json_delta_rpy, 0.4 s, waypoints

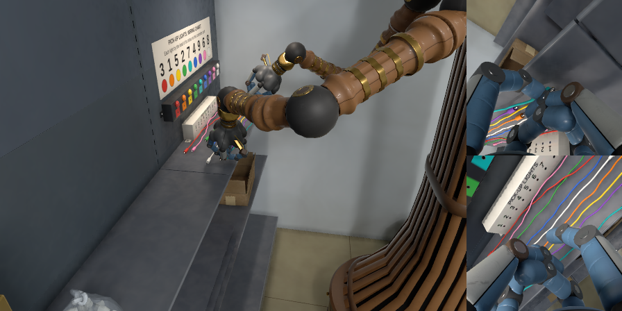R 715 -214 1140, 72 -10 -69, -68 9 -73, 0, tips 0 21 145, 18 0 179, 0 -22 112, -17 0 179. L 729 100 1010, 17 -32 -93, 10 95 -30, 0, tips 0 -20 146, 13 1 159, 0 23 109, -13 0 160. Base. Camera 399 1190 1641, 24 -84 -48, -97 -24 -5

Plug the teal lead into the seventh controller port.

{"right": {"position": {"x": 0.0, "y": 17.7, "z": -0.8}, "rotation": {"roll": -0.5, "pitch": -0.2, "yaw": 0.8}, "thumb": {"thumb_x": 0.0, "thumb_y": 13.0, "thumb_z": -17.8}, "index": {"index_x": -0.5, "index_y": 0.0, "index_z": 0.8}, "middle": {"middle_x": 0.0, "middle_y": -4.1, "middle_z": 1.9}, "ring": {"ring_x": 0.5, "ring_y": 0.0, "ring_z": 0.8}}, "left": {"position": {"x": 21.8, "y": 35.7, "z": 13.4}, "rotation": {"roll": -0.5, "pitch": -0.5, "yaw": -10.8}, "thumb": {"thumb_x": 0.0, "thumb_y": -4.3, "thumb_z": -5.6}, "index": {"index_x": -3.2, "index_y": 0.0, "index_z": -2.8}, "middle": {"middle_x": 0.0, "middle_y": 1.6, "middle_z": 1.0}, "ring": {"ring_x": 3.4, "ring_y": 0.3, "ring_z": -2.4}}, "base": {"forward": -0.1, "left": 0.1, "turn_left": 0.0}}
